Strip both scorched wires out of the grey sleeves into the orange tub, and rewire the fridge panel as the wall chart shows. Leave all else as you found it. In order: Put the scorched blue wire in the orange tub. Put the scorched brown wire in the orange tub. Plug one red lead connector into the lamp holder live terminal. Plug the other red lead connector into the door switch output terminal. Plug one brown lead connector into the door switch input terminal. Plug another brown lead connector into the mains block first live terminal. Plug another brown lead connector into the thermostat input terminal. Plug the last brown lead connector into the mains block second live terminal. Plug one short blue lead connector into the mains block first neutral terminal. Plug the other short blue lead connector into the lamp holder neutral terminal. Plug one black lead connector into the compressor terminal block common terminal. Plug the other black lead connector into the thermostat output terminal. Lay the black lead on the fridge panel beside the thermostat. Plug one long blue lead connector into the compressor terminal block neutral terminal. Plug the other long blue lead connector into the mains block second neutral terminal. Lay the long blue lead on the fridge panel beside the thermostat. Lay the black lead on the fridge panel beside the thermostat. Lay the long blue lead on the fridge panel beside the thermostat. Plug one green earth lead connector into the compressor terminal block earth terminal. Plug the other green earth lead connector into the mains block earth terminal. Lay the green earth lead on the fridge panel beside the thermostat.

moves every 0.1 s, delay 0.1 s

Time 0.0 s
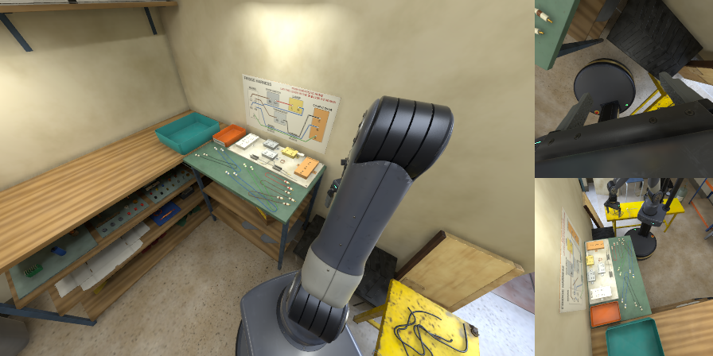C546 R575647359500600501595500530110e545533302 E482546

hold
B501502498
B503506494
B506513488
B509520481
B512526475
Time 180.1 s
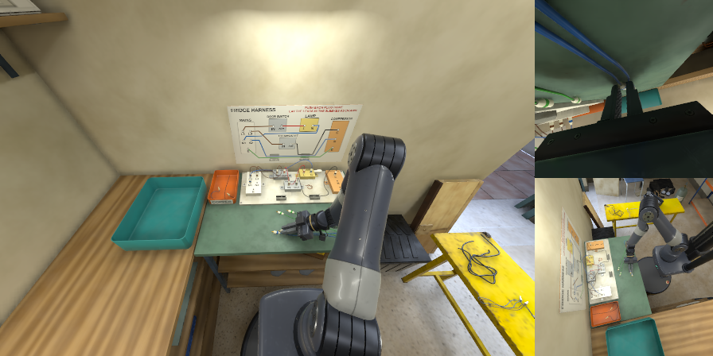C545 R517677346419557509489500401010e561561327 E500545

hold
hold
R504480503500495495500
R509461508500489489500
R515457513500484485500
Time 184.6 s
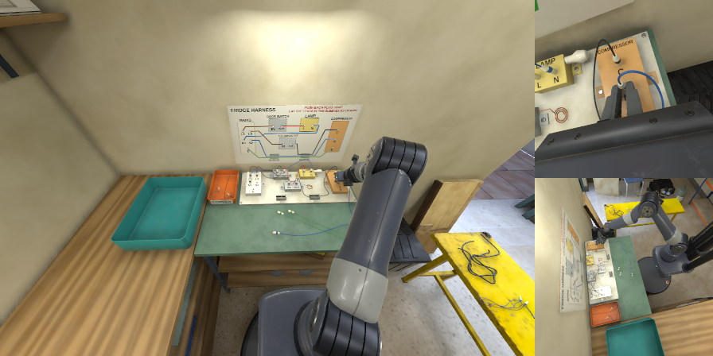C545 R595666414499579561600499502010e570561323 E500545

hold
R500504500
hold
hold
R500506500
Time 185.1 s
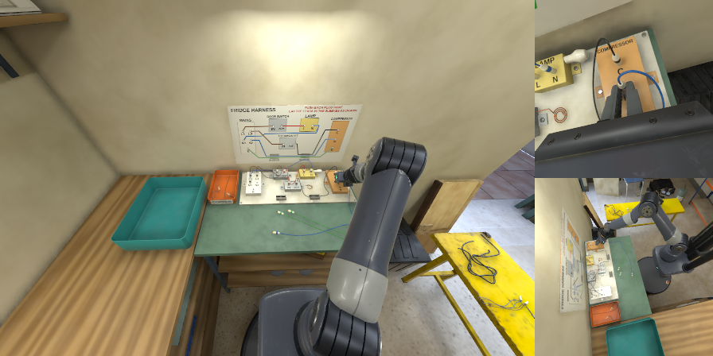C545 R595667414499579561600499503010e570562324 E500545

R500509500
R500512500
R500513499
R500510499
R500508499
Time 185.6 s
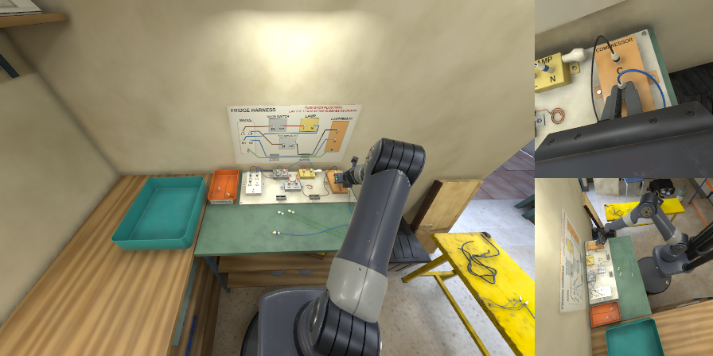C545 R595668415499578562600499503010e571563325 E500545

R500503499
R500498499
R500497499
hold
R500497499
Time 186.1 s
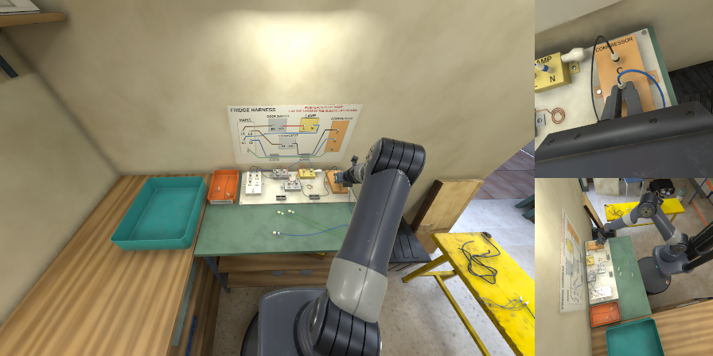C545 R595668414499580561600499502010e570562324 E500545

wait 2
R500498499
R500499499500500500513
hold
R500500499
hold
R500497497500501500504
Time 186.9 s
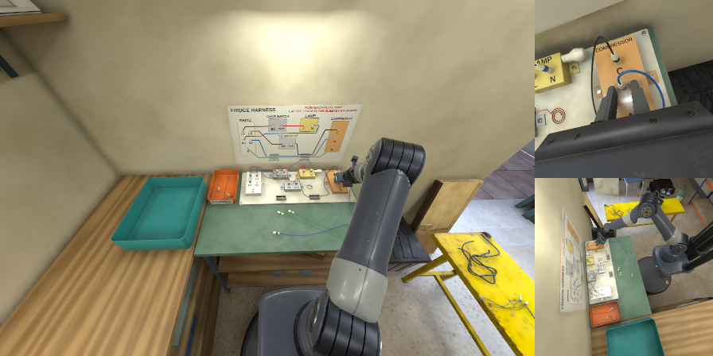C545 R595668414499580561600499502023e570563324 E500545

R500480489499502500500
R499464481496504500500
R494464478491509501500
R489474478487514502500
R482486477485517502500
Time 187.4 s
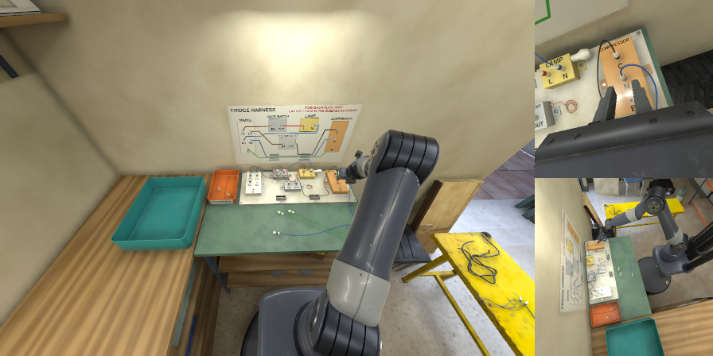C545 R593655407504585553600500492027e564551316 E500545

R474496476484518502500
R471502476484517503500
R470503476484517505500
R470503476485517506500
R469503476485517507500
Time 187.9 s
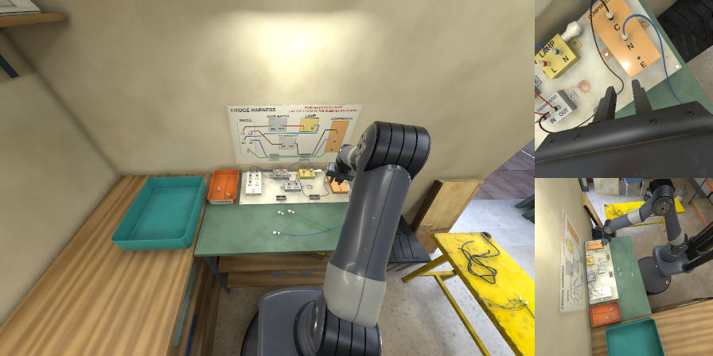C545 R579654394510597524592500461027e554547315 E500545

R469503476486517508500
R469503476486517509500
R469503476487517510500
R469504477488517511500
R469503477489517511500
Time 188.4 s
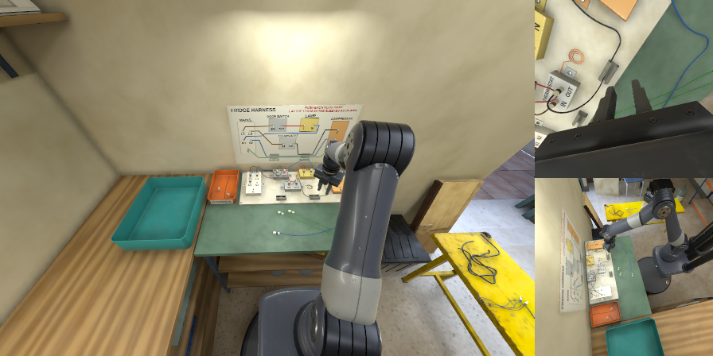C545 R562656381497600497574500433027e550548316 E500545

R469503477489517512500
R470503477490517513500
R470503476491517514500
R470502476492516514500
R470502477493517514500
